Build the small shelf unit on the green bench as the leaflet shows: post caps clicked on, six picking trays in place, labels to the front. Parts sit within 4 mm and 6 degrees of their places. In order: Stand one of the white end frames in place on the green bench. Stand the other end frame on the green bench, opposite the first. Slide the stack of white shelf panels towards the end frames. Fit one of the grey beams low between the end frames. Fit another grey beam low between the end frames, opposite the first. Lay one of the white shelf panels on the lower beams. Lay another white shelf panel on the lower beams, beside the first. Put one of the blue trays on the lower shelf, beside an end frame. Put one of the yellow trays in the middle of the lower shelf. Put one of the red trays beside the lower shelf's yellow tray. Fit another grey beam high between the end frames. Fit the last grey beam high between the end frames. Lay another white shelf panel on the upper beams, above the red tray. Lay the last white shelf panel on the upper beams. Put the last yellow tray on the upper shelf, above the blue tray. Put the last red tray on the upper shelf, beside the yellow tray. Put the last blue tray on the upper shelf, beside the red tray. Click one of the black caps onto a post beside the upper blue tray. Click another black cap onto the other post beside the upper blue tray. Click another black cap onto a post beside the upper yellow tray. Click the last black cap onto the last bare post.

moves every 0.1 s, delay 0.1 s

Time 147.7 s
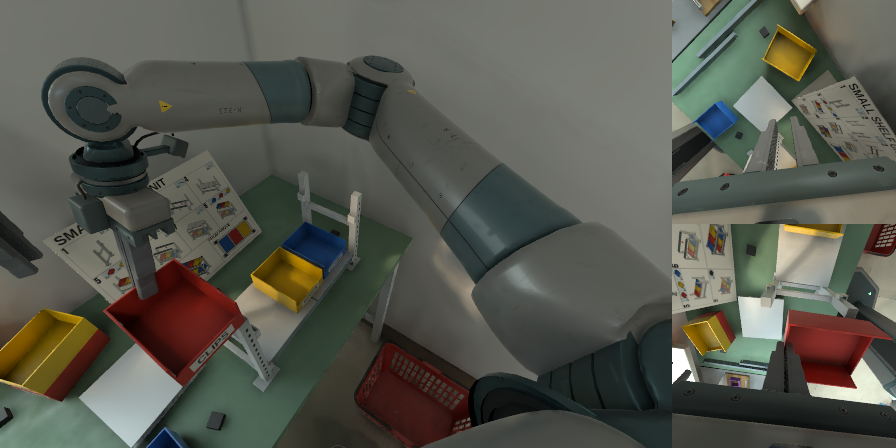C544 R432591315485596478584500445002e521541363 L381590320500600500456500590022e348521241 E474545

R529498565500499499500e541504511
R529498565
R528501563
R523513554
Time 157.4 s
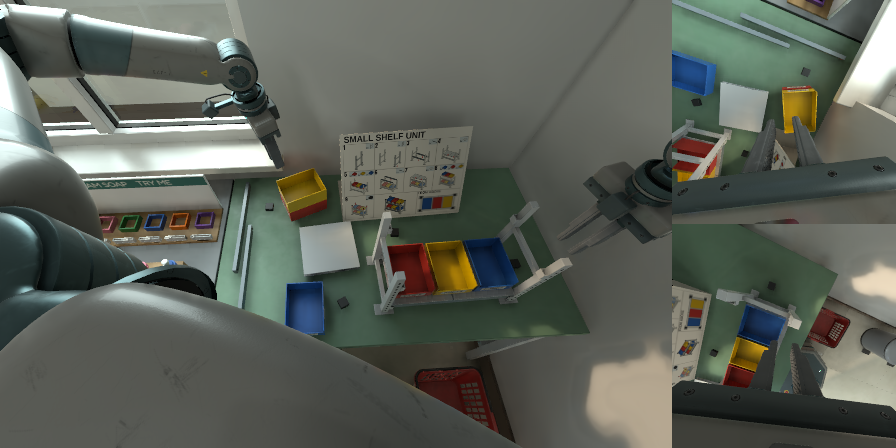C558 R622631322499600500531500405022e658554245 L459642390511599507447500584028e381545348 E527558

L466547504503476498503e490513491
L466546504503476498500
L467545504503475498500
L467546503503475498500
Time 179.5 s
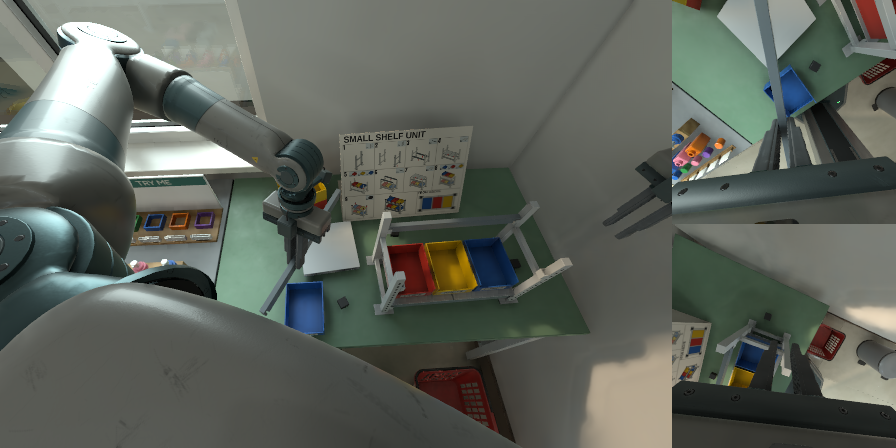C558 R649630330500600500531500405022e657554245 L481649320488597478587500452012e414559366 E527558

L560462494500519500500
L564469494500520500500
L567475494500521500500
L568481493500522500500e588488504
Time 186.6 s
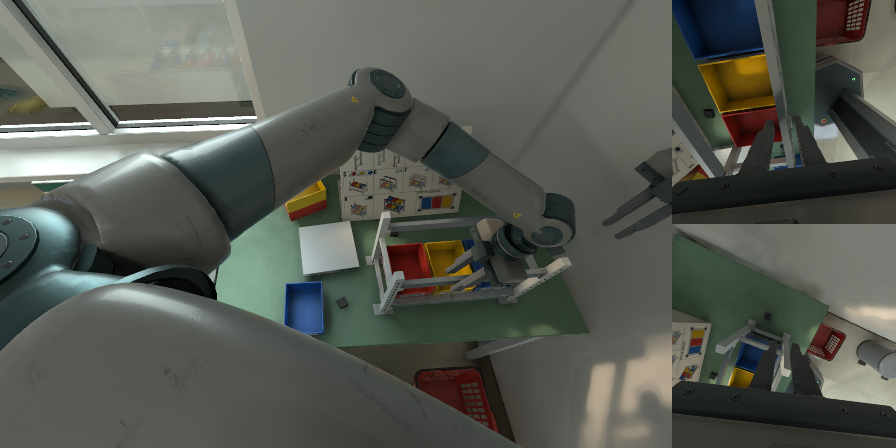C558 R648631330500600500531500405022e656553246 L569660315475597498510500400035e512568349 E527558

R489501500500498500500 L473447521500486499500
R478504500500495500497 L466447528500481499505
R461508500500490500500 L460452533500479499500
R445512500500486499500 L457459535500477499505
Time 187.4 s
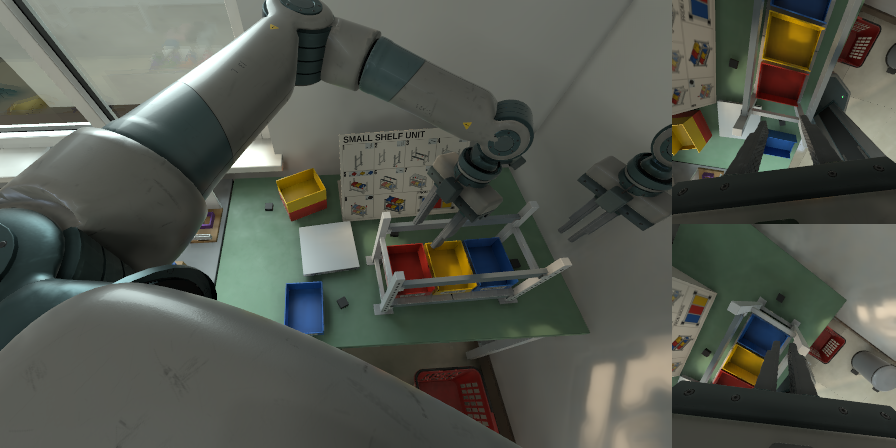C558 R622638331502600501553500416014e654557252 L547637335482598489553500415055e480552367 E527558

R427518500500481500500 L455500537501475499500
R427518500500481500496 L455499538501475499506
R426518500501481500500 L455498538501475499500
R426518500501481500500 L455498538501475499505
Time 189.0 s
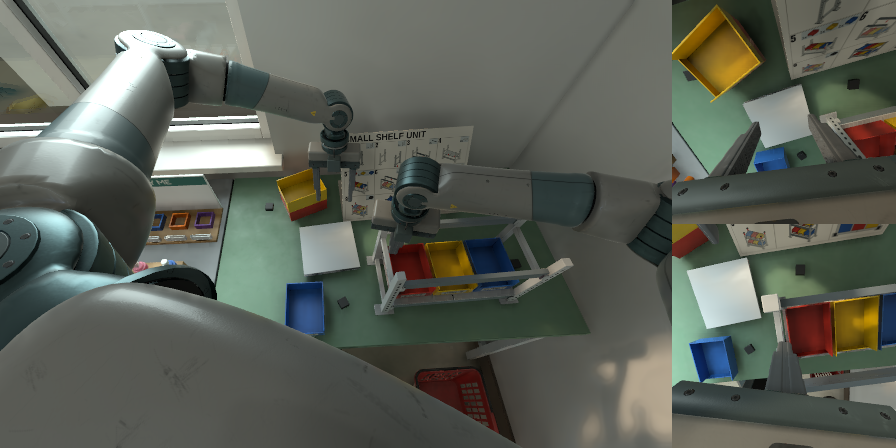C558 R530661332501600505599499486000e607577300 L496673381500599484600500502079e424568367 E527558

R443543499501485501500 L478563519502487500500e503532492
R446548499501486501500 L483563514502491500500e511534493
R448550499502486501500 L491554507
R450552499502486500500 L496541503
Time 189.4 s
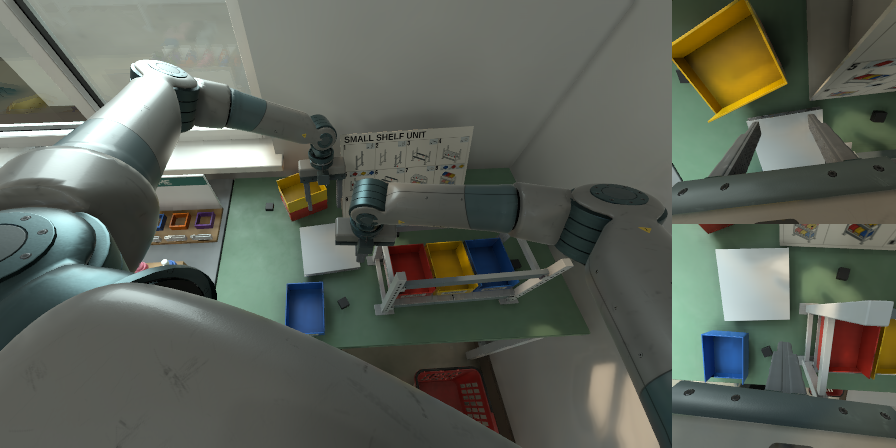C558 R512676333500600505600500502000e590587304 L490693386502599485599501514079e426579364 E527558

R456554499502488500500 L499524501
R463555499501490500500
R476549499
R488538499501497501500
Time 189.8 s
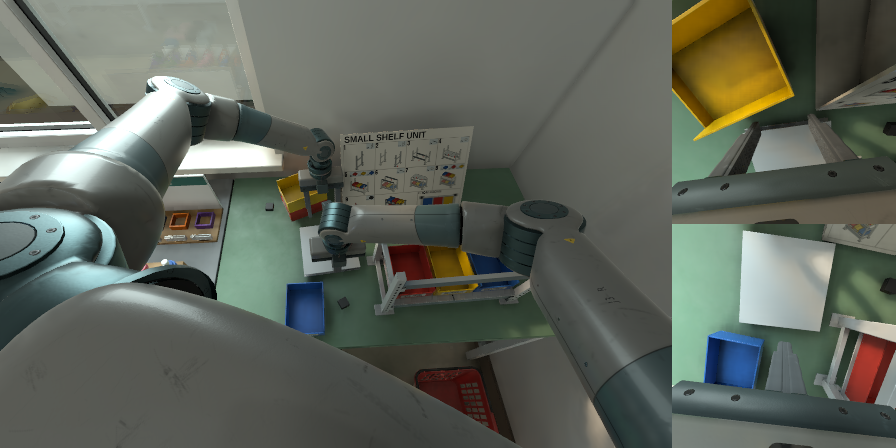C558 R499694333500600506599499514000e575597304 L490700387502599486599500515079e428583363 E527558

R496523499
R500511499
hold
hold
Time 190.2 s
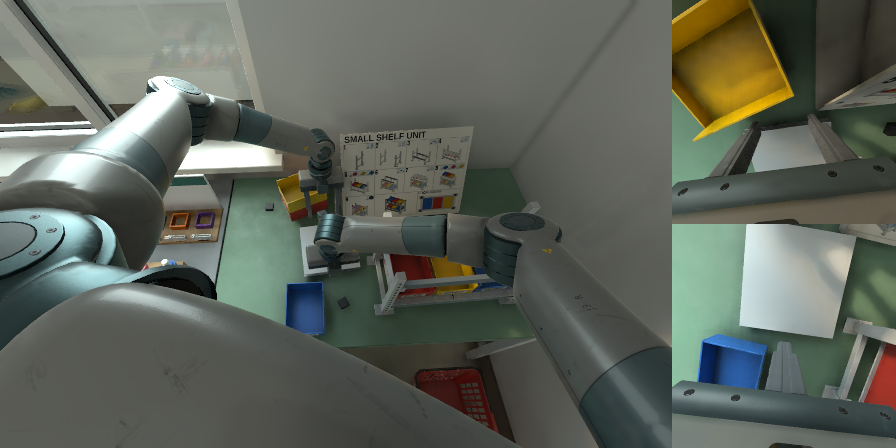C558 R498700333499600506599500515000e573600302 L490700387502599487599500514079e428583363 E527558

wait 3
L501498498
L502498498
hold
hold
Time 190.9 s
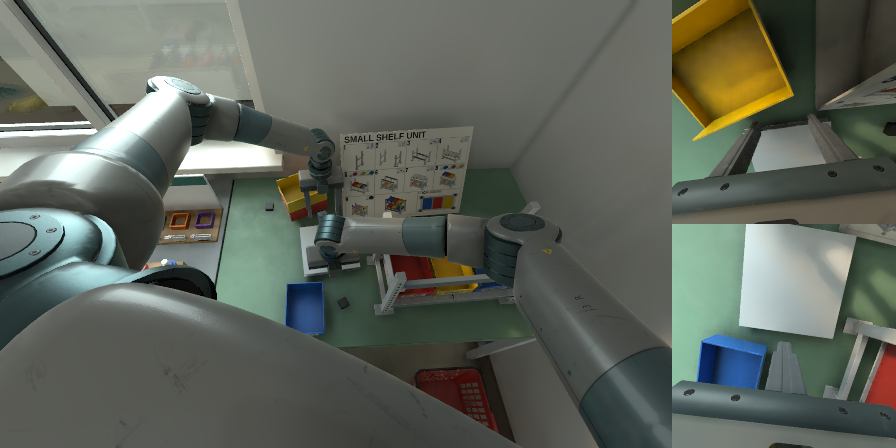C558 R498700333499600507599500515000e573600302 L490700387502599487599500514079e428582363 E527558

hold
R501505500 L501505497
R501511501 L501512495500499500500
R501518501 L501518494
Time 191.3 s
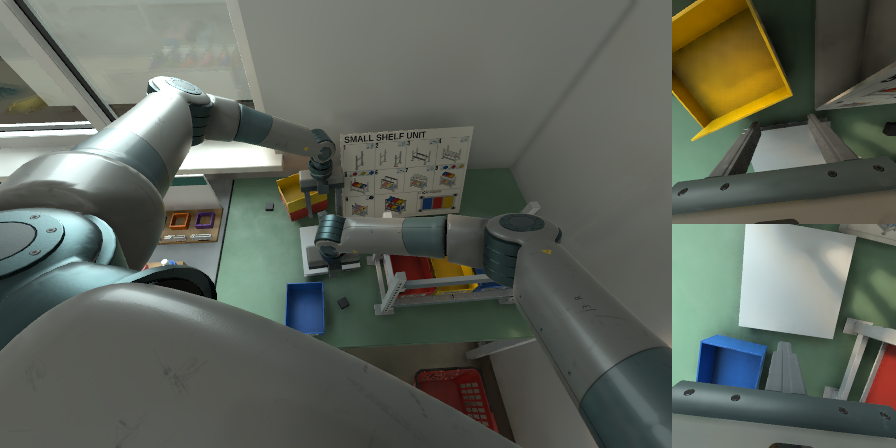C558 R498701333499600507599500515000e573601302 L490701387502599486599500515079e428583363 E527558

R501520501 L501520494
R501519501 L502519495
R500516501501499500500 L501517495
R500510503 L501511494
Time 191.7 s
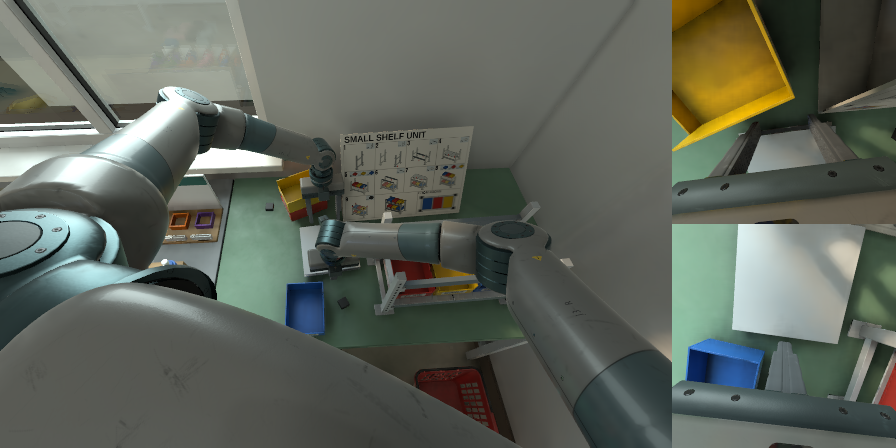C558 R498708334499600507599500515000e571604300 L491708385502599486599500515079e431588362 E527558

R500505504 L501505493
R499501506500500500500 L502501491
R499499506 L502499490
R499496506 L501496492
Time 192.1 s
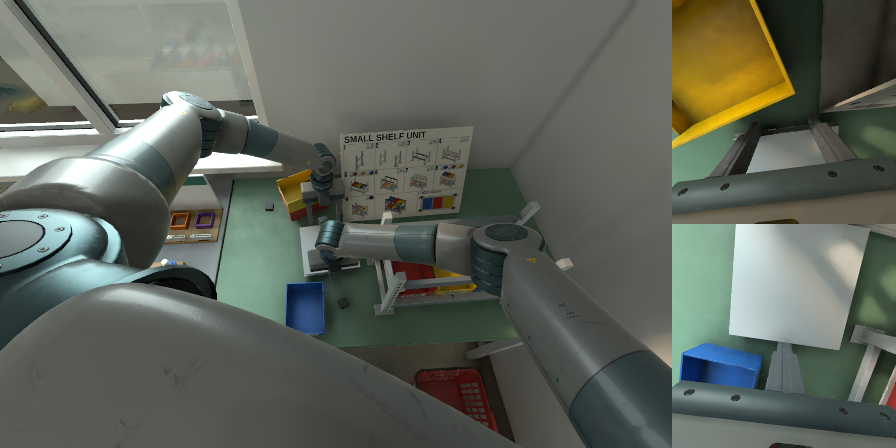C558 R498709335499600506599500516000e569605300 L491709384502599487599500515079e431589362 E527558

R499492507 L501493491
R500486507 L502487490
R500481507 L502483490
R500479507 L502482490
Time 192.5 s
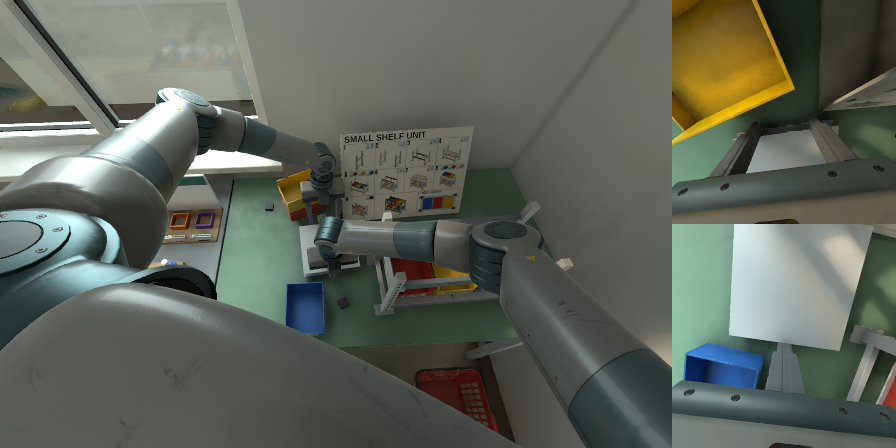C558 R498707335500600505599500516000e569603301 L491706384502599489599500515079e429586362 E527558

R500480507 L502483490
R500485506 L502489490497500499500
L502493490
hold
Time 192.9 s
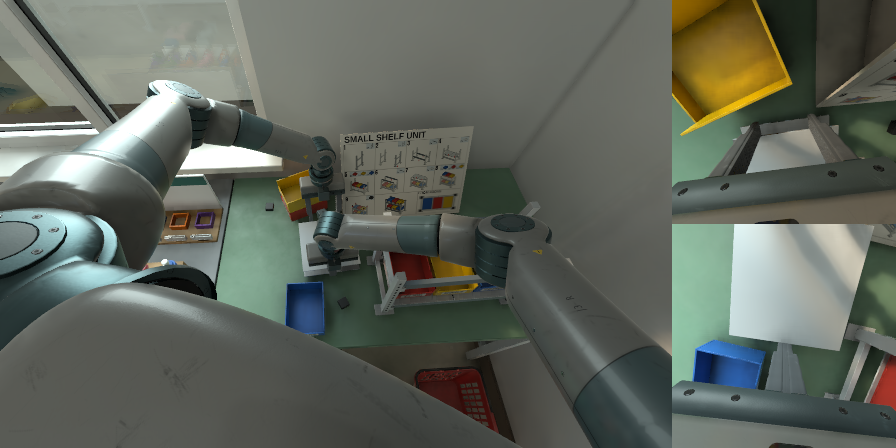C558 R498702336500600504599500516000e570601302 L491702384502599489599500515079e427584363 E527558

hold
hold
R501487507 L502491490
R501477506 L502480490
R501461506 L502465489
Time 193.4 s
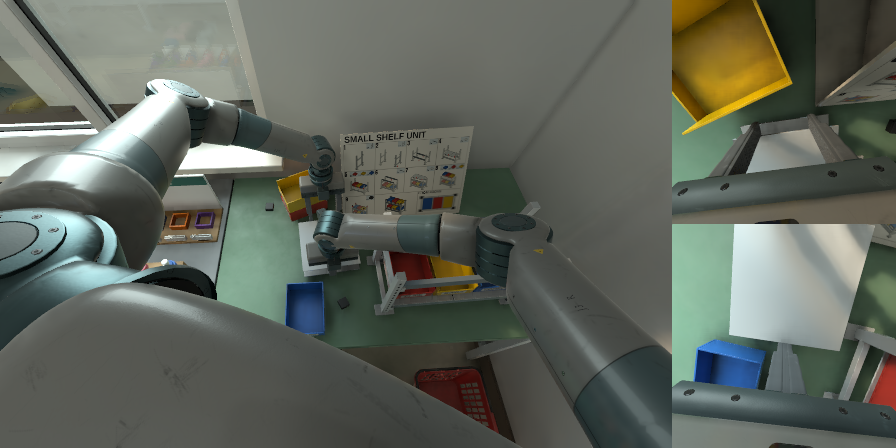C558 R498701335500600504599500516000e571599303 L491700384502599489599500515079e426582363 E527558

R501450504 L503454488
R503443502 L504446485e488470506
R505440499 L506443482
R507440494 L509443477
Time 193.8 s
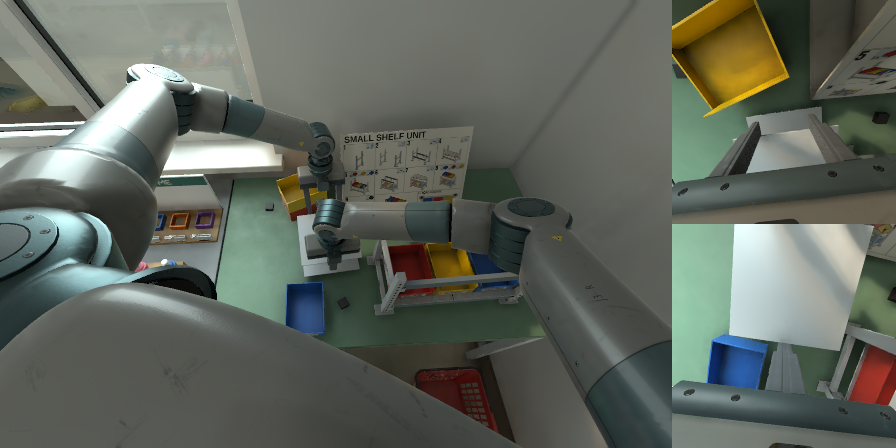C558 R498687335500600505599500516000e576591307 L491686383502599489599499515079e421573365 E527558

R509441491e521471507 L510444474
R510442488 L512445471
R510443486503501500500 L512445470
R511443485 L513445469
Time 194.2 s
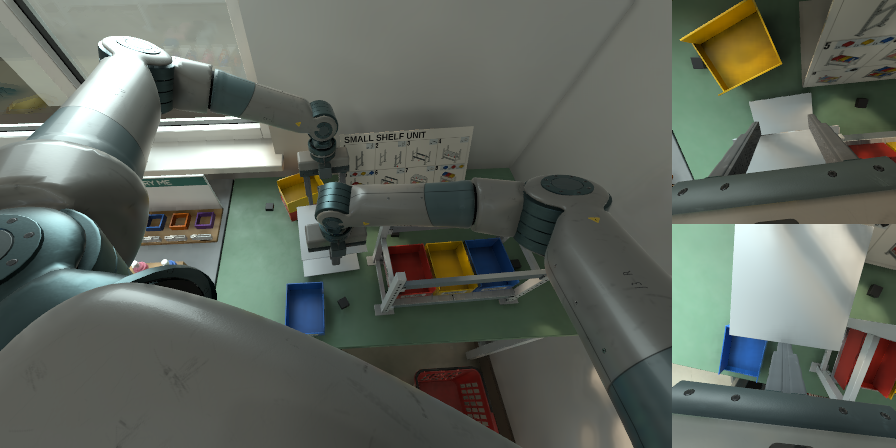C558 R501669330500600505599500516000e583581309 L494668378502599489599499515079e418564365 E527558

R511443485 L514446469496501500500
R511443485 L513446469
R511443485502501501500 L514446468e501476503
R514445483 L515448466e506474504
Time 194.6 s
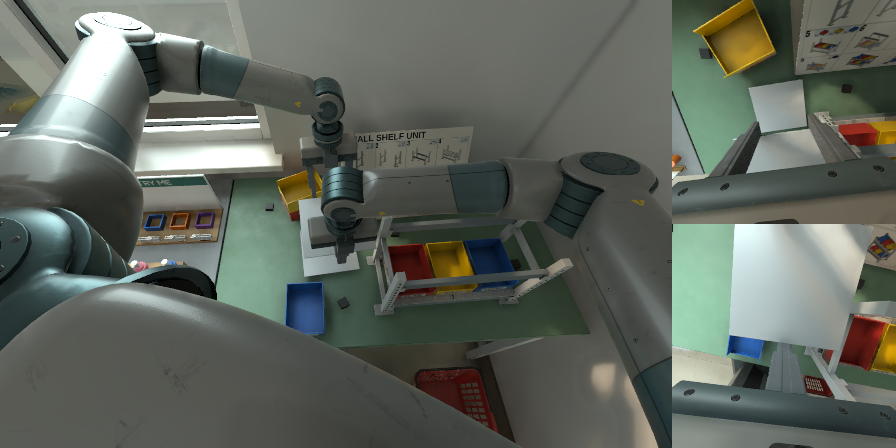C558 R504652323500600505599499515000e588571310 L498651371502599489599500514079e417556366 E527558

R517450479 L519453463e512477505
R524464473 L525466456
R530477468502501500500 L533480452496501500500
R535491466502502500500 L539494450
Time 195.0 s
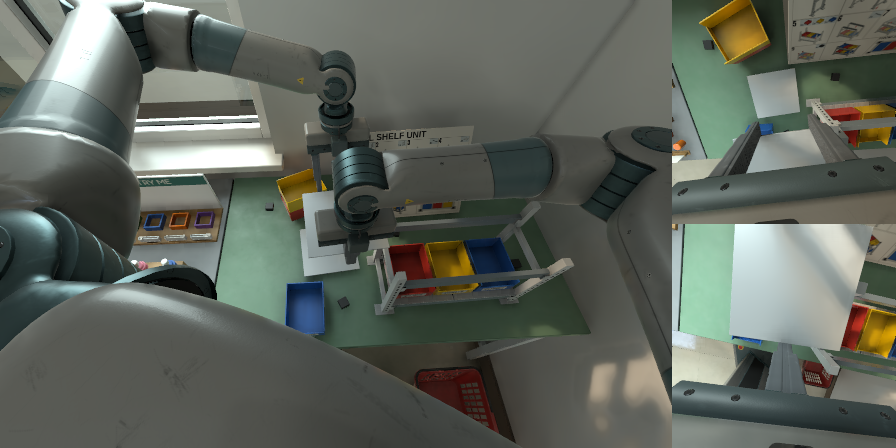C558 R510637314500600504599500515000e596564309 L504637363502599489599499514079e422549368 E527558

R541500468 L544502451
R546504473 L549505456496501500500
R549503479502502500500 L553506462496502499500
R553501487 L557504471e559507505
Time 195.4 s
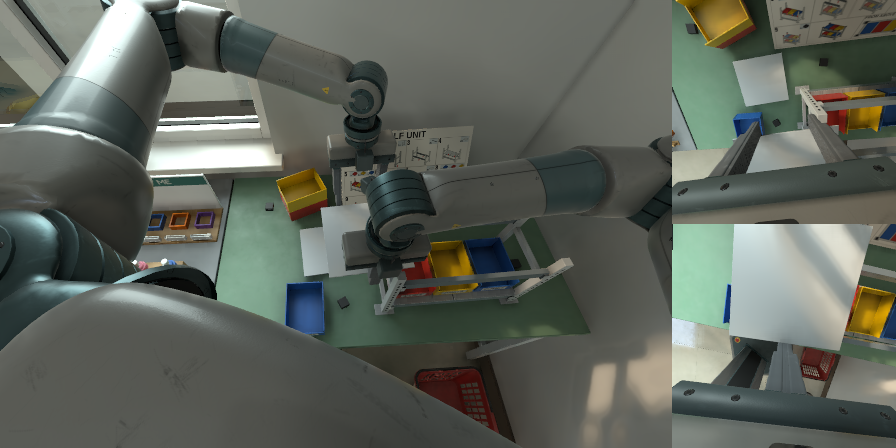C558 R523637303500600504599500513000e609565302 L517637351501599488599500513079e437552371 E527558

R555500495 L558503478e561506502
R556499504503502500500 L560501487496501500500
R557498511 L560500494
R557498516503502500500 L560499500497502499500
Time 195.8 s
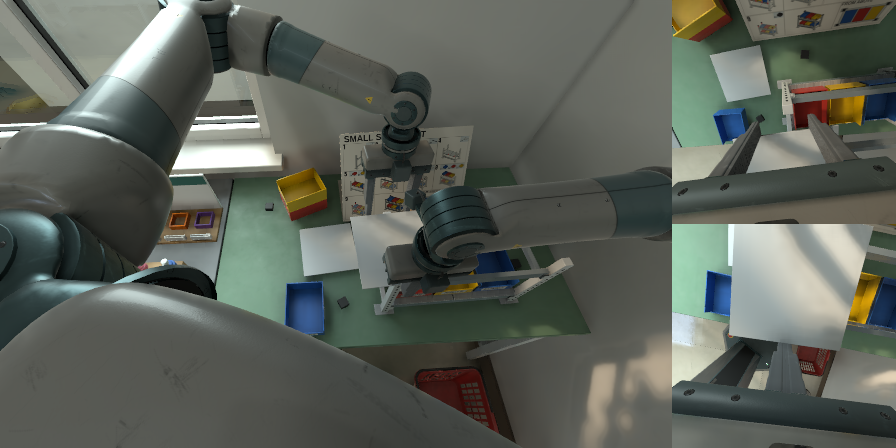C558 R540638299500600503599500512000e626563290 L535639348501599488599500512079e455553372 E527558

R556497521 L560499504497502499500
R555498525 L558500508
R552500527503501500500 L555503510
R543510526 L545512509497501499500
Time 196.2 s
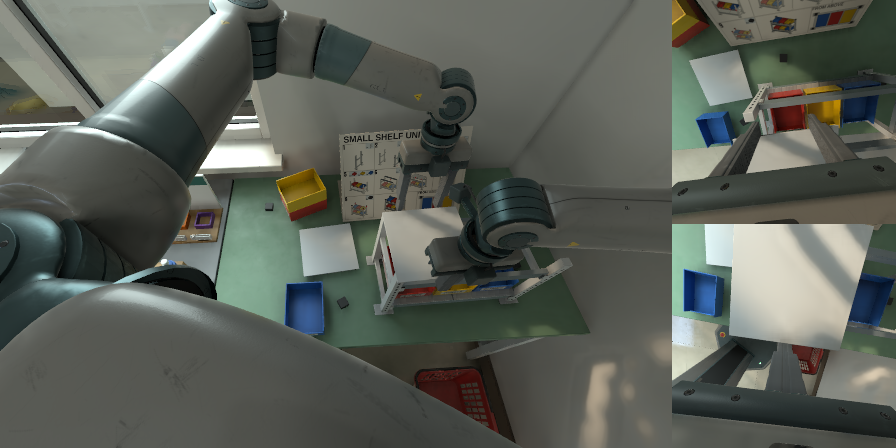C558 R558638304500600502599500511000e639559277 L553639352501599487599501510079e472554369 E527558

R531520523 L533523506
R514530518 L515533501
R499535513504501499500 L501537496
R490534509 L492536492
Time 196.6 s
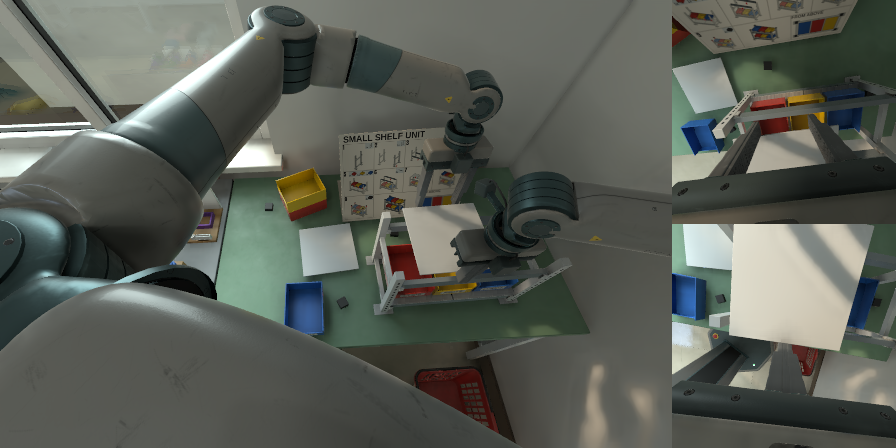C558 R567644308499600502599501510000e642562272 L562645357501599486600501510079e478558367 E527558

R487528507 L489530490
R490518507 L492520490
hold
hold
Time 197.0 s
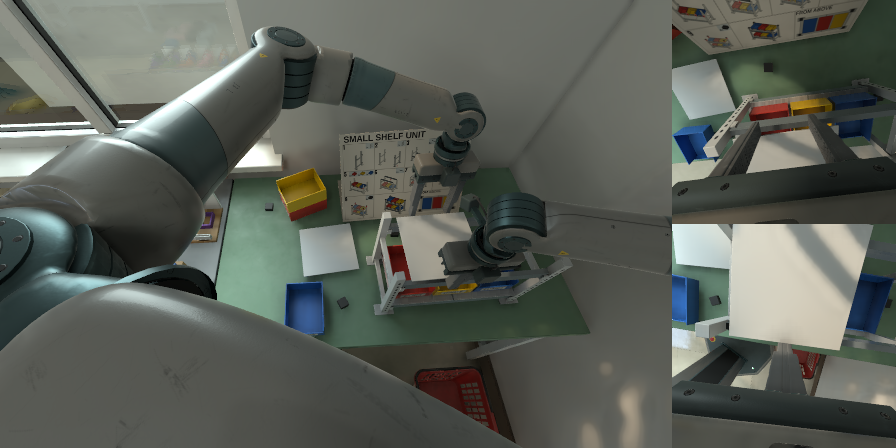C558 R565655309500600502600499509000e640570273 L560655357501599486600500510079e477565366 E527558

hold
hold
hold
R496498507503500501500 L497500490
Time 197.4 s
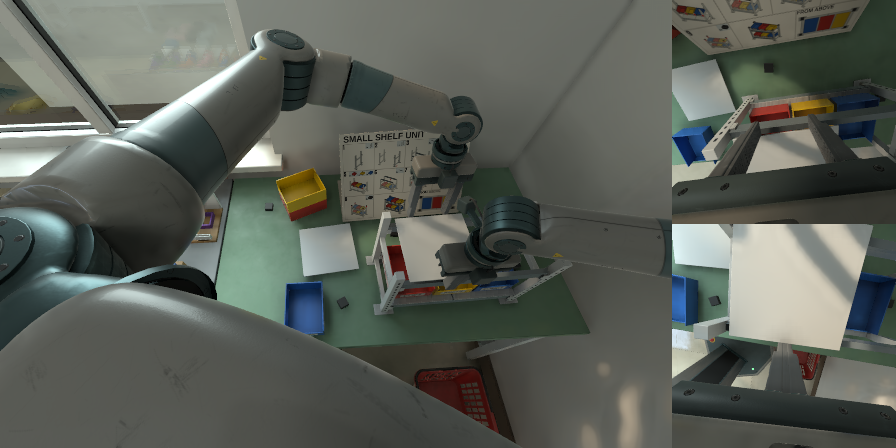C558 R564656309500600502600499509000e639570274 L560656357501599487600500509079e477565367 E527558

R493498507 L494501490
R491499507 L492502490
R490500507 L492503490497501500500
R492502507 L493504490
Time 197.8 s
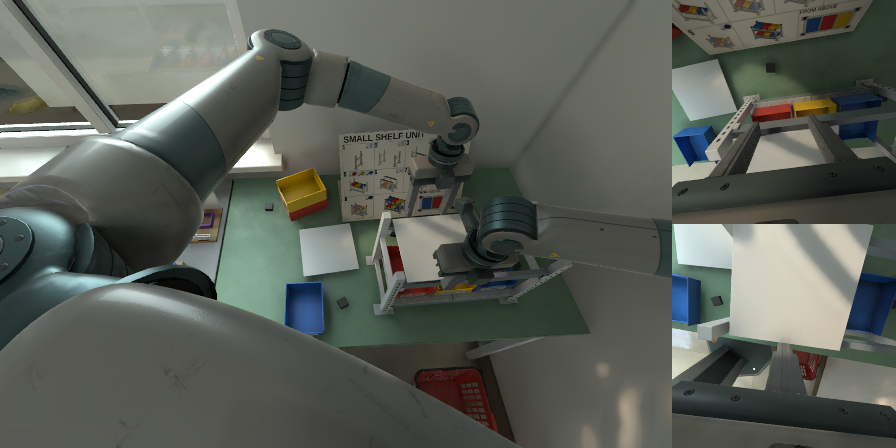C558 R562656309500600502600500510000e638571275 L558657357501599487600500510079e475565367 E527558

R494504507 L496506490
R497505507 L498507490
R498505507 L500508490
R499503507
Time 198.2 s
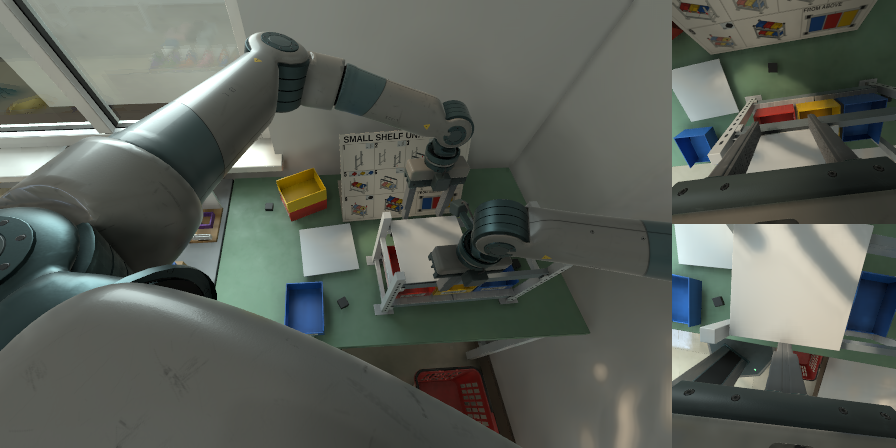C558 R561658309499600502600500510000e637573275 L557659357501599486600500509079e474567367 E527558

L500503490
hold
hold
R498497505 L500499492
R499497503 L500499494
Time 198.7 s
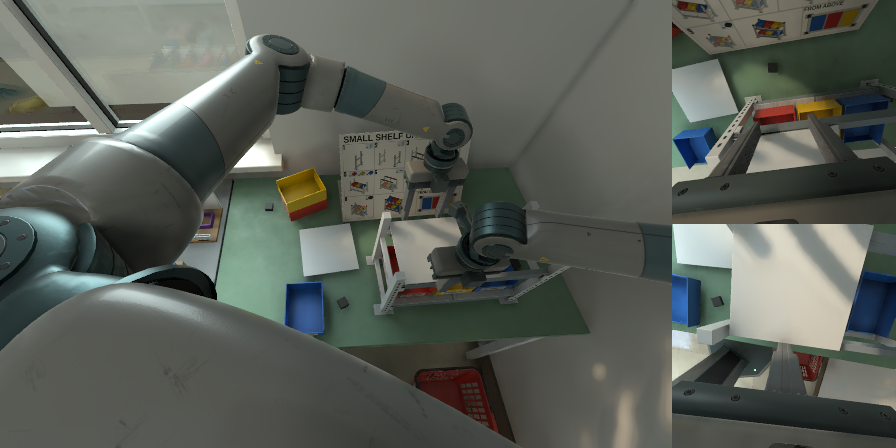C558 R561659309499600502600500510000e637573275 L557660357501599486600500509079e475567367 E527558

R499497501 L500499496
R500497499 L500499498
R500495497 L499496501
R500493495 L499494502
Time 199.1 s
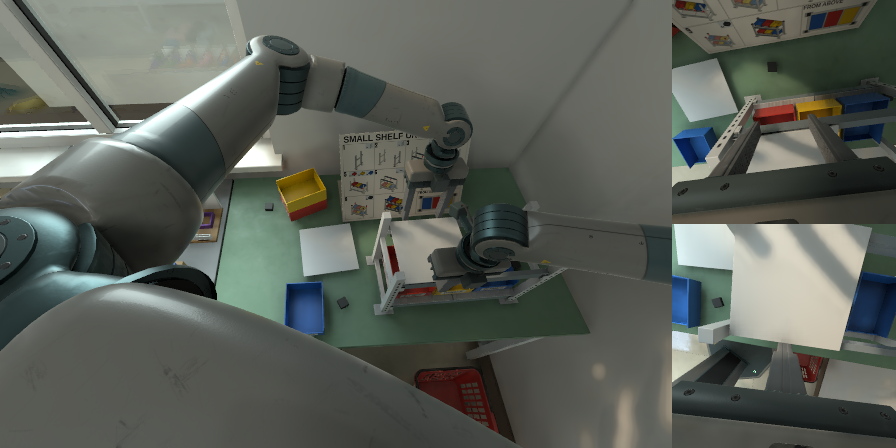C558 R561659308499600504600500509000e638573274 L557660357501599485600500509079e475567367 E527558

L499494503
R499496496 L499496501500500500500
hold
hold
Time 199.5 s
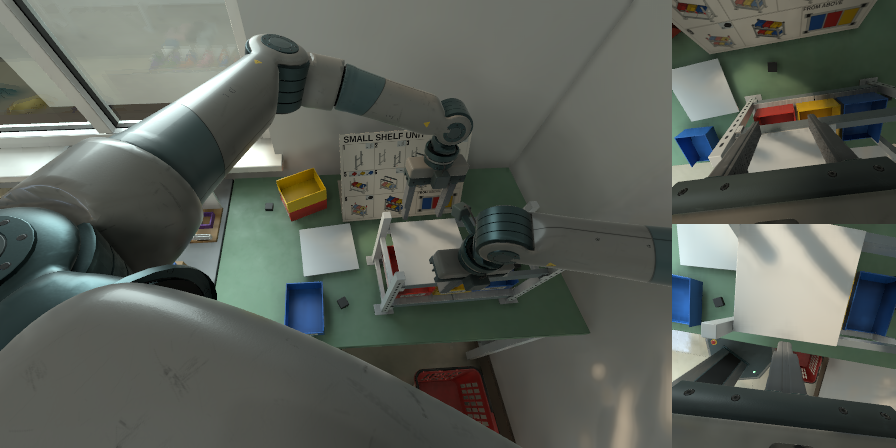C558 R561657307499600505600500509000e639573274 L557658358501599484600500509079e474567367 E527558

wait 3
R498499499 L498499500
hold
hold
R498492501 L498492500
R495485504 L496485501
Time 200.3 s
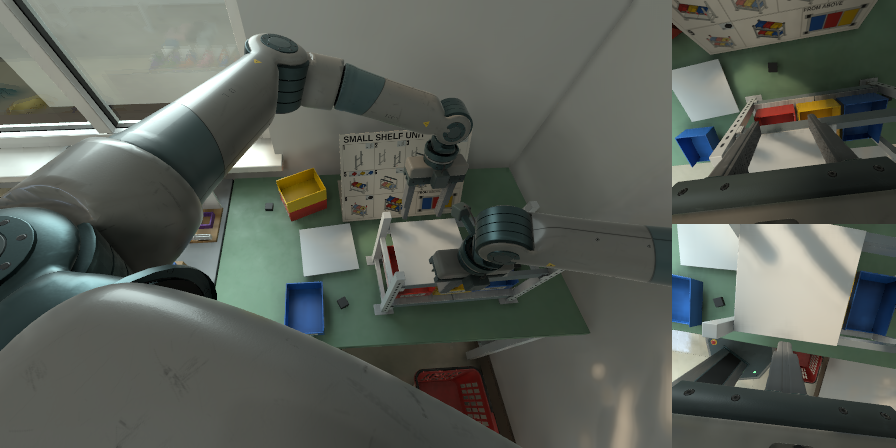C558 R561657307499600505600500509000e638572274 L557658358501599484600500509079e474567367 E527558

R486477514501500500500 L490480509
R474475525e481484529 L481482518501499500500
R463476537502499500500 L470494531
R455481544502499500500 L461507539502499500500e471498506
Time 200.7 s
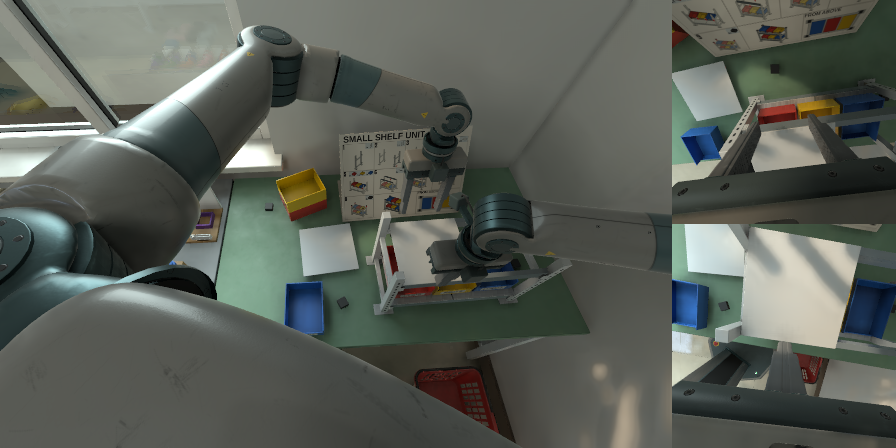C558 R557652311499600506600500509000e635569279 L554654361501599485600500509079e471564369 E527558

R448489544503498500500 L454518543502498500500
R444498541 L451524542502498500500
R441510534503498500500 L449528537502498500500
R441520527503499501500 L447531532502499500500
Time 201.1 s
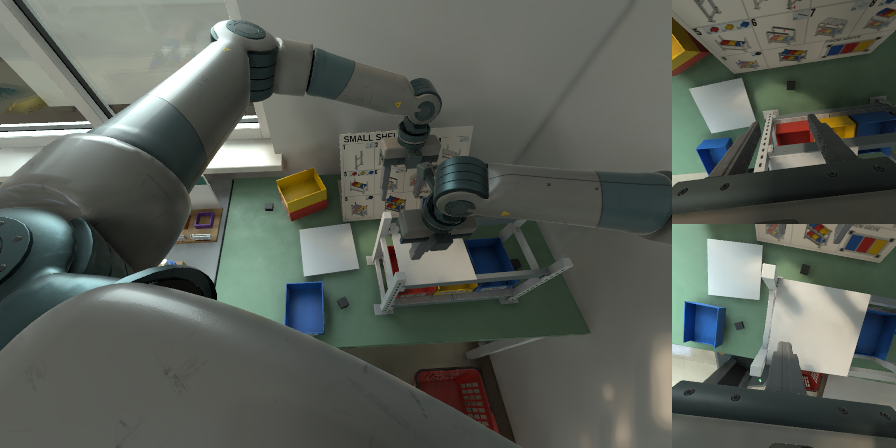C558 R540647326499600508599500511000e618568295 L540658375501599487599500511079e457565370 E527558

R442530520503498501500 L446533527503499501500
R446539514503499501500 L445533523503498500500
R451547507503499501500 L443534517
R457553502503499500500 L441533513503498500500
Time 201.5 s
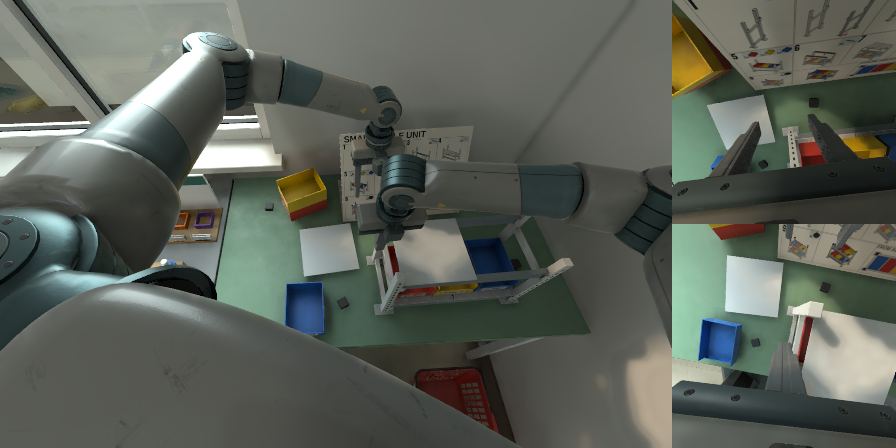C558 R522657333499599510599500513000e601577303 L522669384502599489599500512079e444569369 E527558

R461557498 L439531506
R463559496502499500500 L439530502503499501500
R464560495502499501500 L442534500502499501500e461510490
R465560496502499501500 L447540498502498501500e470514490
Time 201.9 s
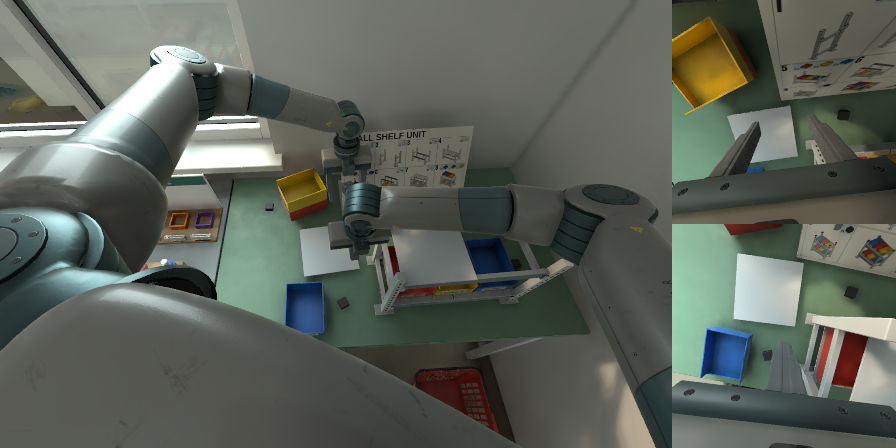C558 R511673334499599511599500513000e591587304 L505679387502600491599500514079e433572367 E527558

R469560496502499501500 L460548498
R476559497 L475553498501499500500
R485550497502499500500 L487548499
R493538498 L495538499
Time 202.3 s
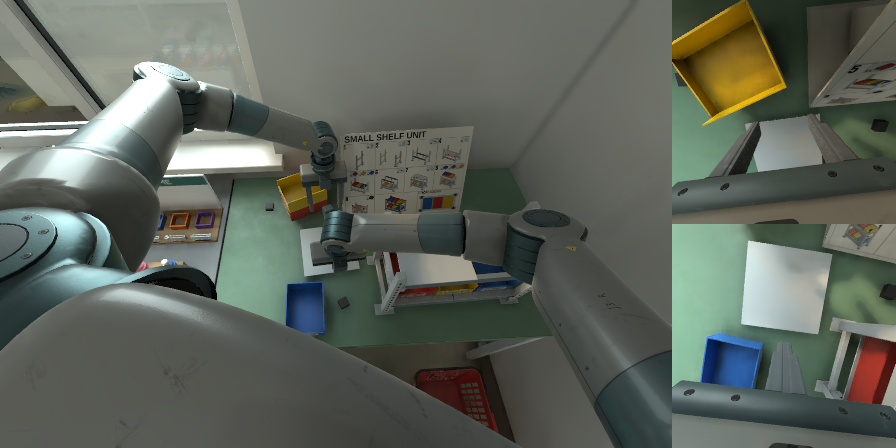C558 R500693333498599512599500514000e579599302 L491693387501600493599500515079e426578364 E527558

R498523498 L499522499
hold
hold
hold
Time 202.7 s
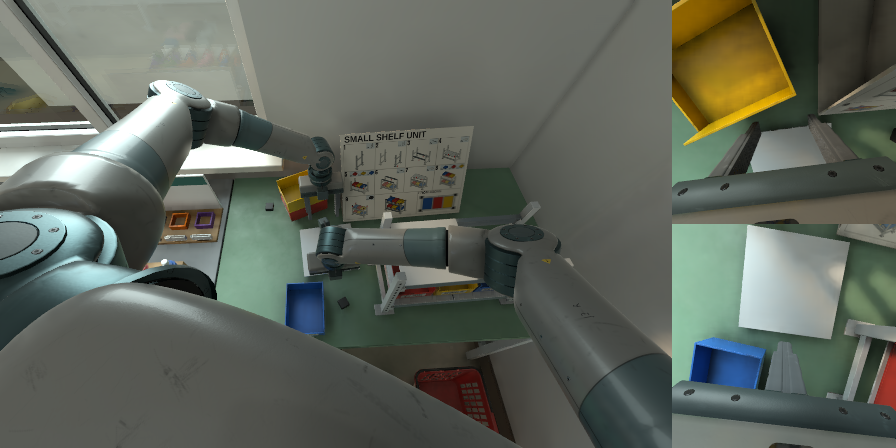C558 R498703333498599514599500515000e574605299 L490704387501600493599500515079e427584363 E527558

hold
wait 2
L501498498
R502499499 L502498498
hold
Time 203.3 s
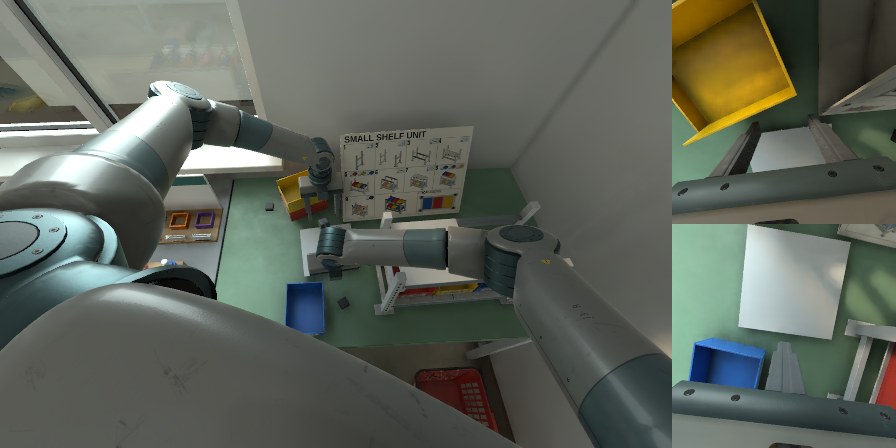C558 R498703333498599514599500515000e575605299 L490704387501600493599500515079e428584363 E527558

hold
hold
hold
R500505499 L501504498
R500511500 L501510496
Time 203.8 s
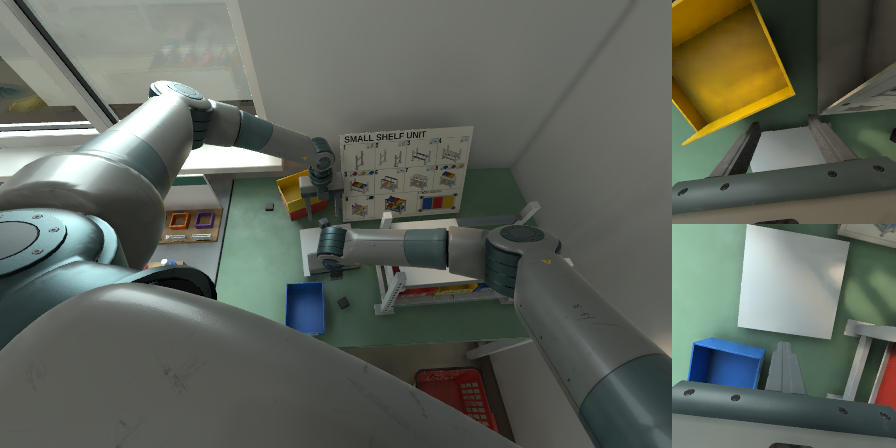C558 R499704333498599514599500515000e575605299 L490704387501600493599500515079e428584363 E527558

R499517501 L501516495
R499519501 L501519494
R499519501 L501519495
R500517501 L501516496
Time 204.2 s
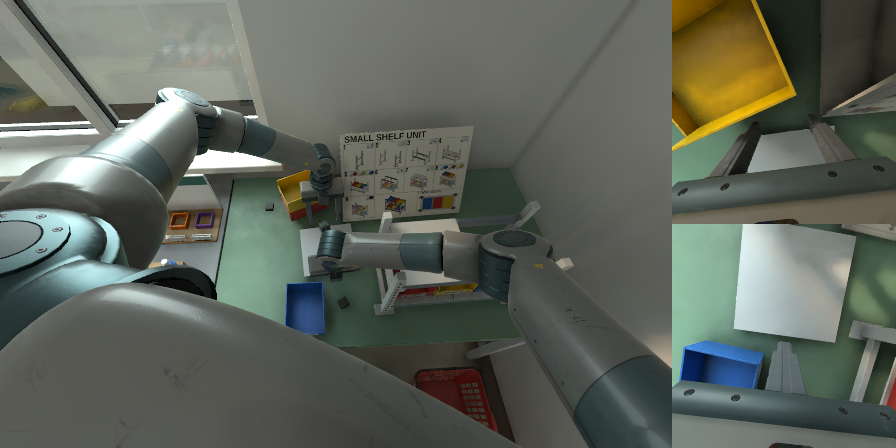C558 R498710334498599514599500515000e572608298 L490710386501600493599500515079e430588362 E527558

R500511503 L501510495
R500506504 L501505493
R499501506 L501501491
R500499507 L501499490
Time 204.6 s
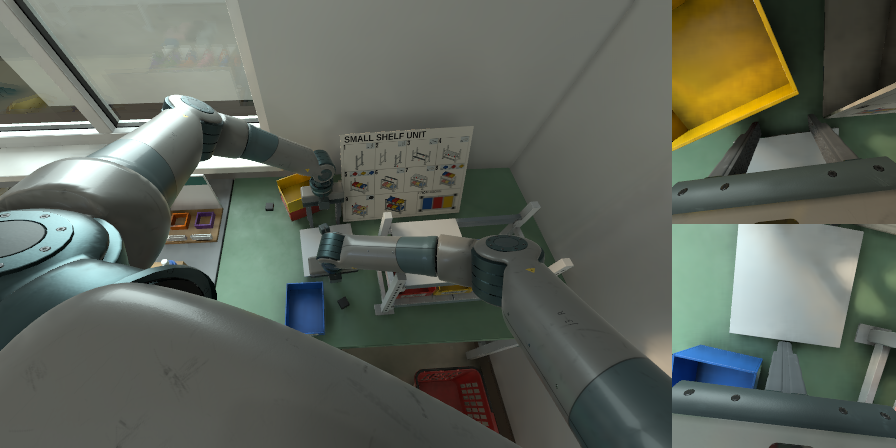C558 R498713335498599514599500515000e570609297 L491713384501600493599500515079e431590361 E527558

R499495506 L501495491
R499492506 L502492492
R500486506 L502487491
R500481506 L502483491
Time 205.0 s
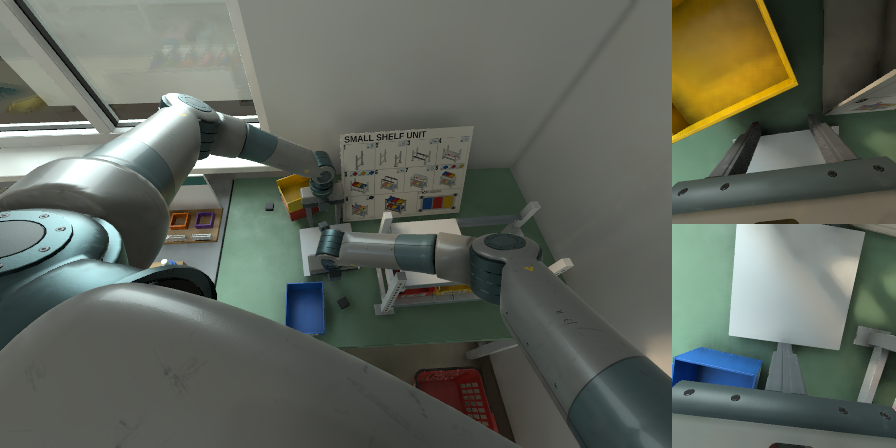C558 R498712336498599512599500515000e570608298 L490711384501600495599500515079e430589361 E527558

R500479506502500501500 L502482491
R500480506 L502483491
R500485506 L502488491
L502493491
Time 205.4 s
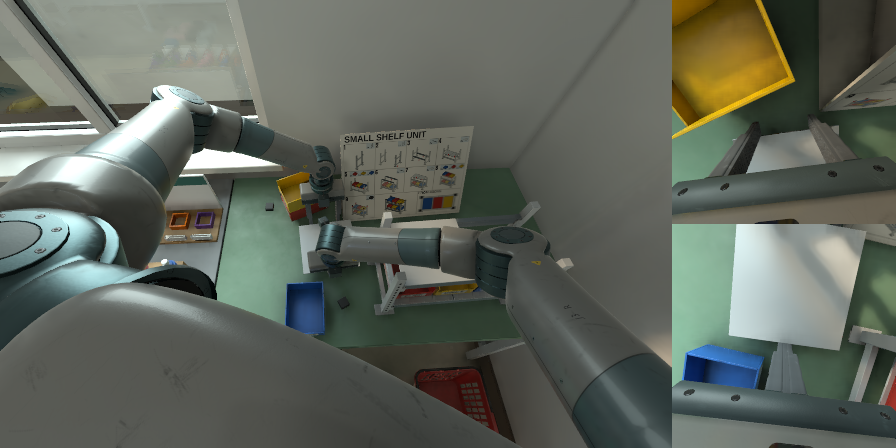C558 R498706336498599512599500515000e572605300 L490706384501600495599500515079e427585362 E527558

hold
hold
hold
R500487507e502497501 L502490490
R500476508 L502479489498500500500
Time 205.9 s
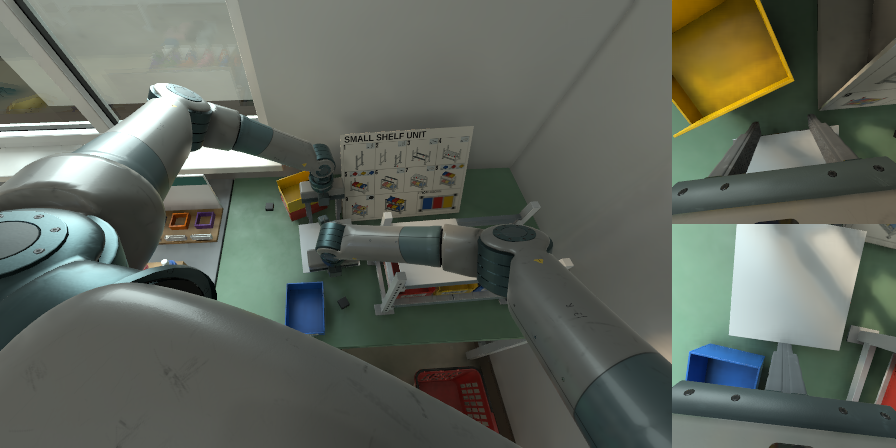C558 R498706336498599512599500515000e572605300 L490705384501600495599500515079e427585362 E527558

R500460508 L502463489
R500449508 L502452488e489472507
R500441508 L502444488
R500437508 L502441488
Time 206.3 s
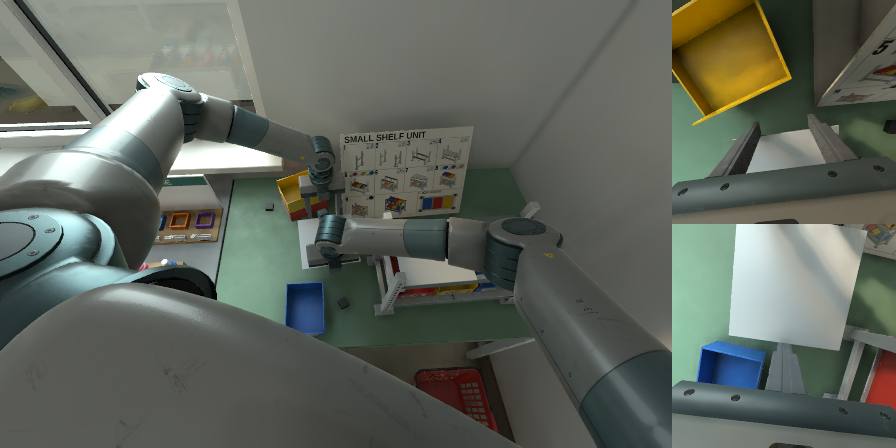C558 R498695336498599511599500515000e576598303 L490694384501600497599500515079e423576364 E527558

R500436508 L502440488
R500436508 L502440488
R500436508 L502440488
R500436508e508466512 L502440488
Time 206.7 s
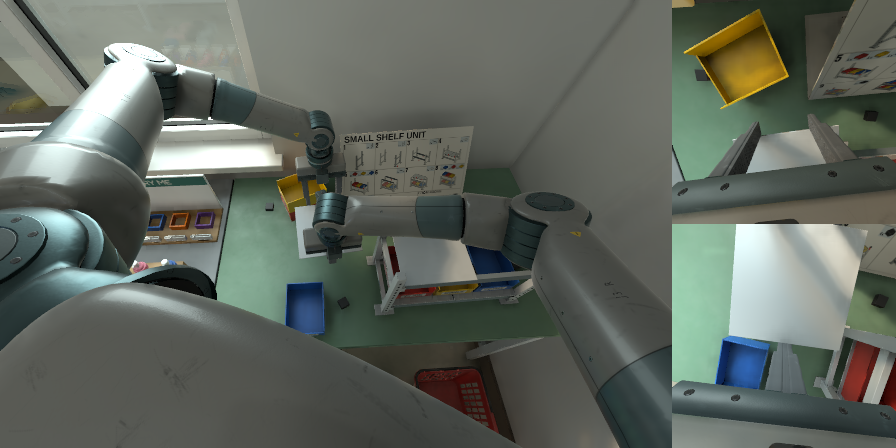C558 R498678336498599511599500515000e578590306 L490677384501600497599500515079e418568365 E527558

R500436508e507466511 L502439488
R500436508e507465510 L502439488
R500435508e506465509 L502439488
R501436507 L503440487
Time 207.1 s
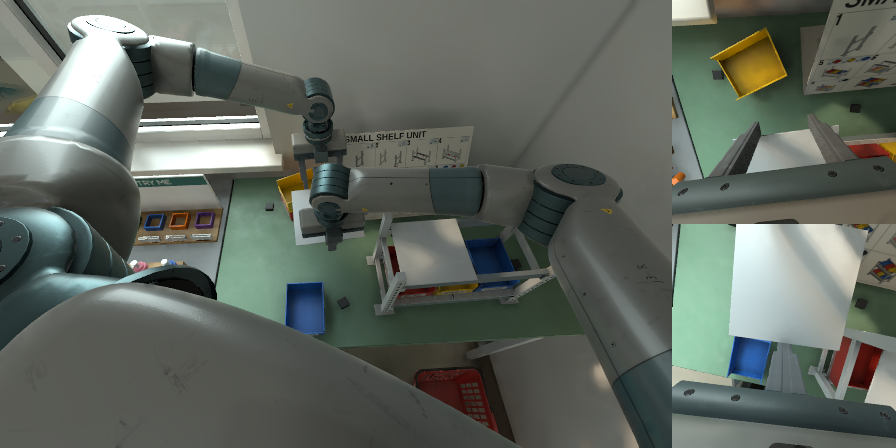C558 R498656336498599511599500515000e581577311 L490655384501600497599500515079e413556365 E527558

R506437506 L508441486
R513441505 L516444485
R527451501 L529455482e521480508
R539462498503501501500 L543467479495501500500e535485512
